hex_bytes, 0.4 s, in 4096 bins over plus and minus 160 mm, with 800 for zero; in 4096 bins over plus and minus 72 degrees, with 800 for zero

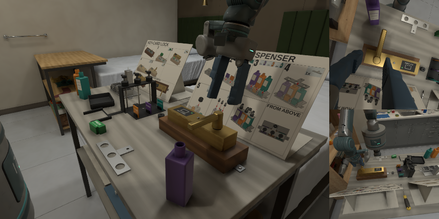R 130 176 493, -26 96 -12, -56 -5 83, 53. Camera 357, -1 40 92, 100 2 0

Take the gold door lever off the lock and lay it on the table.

7FC7F98077FC8028026D4
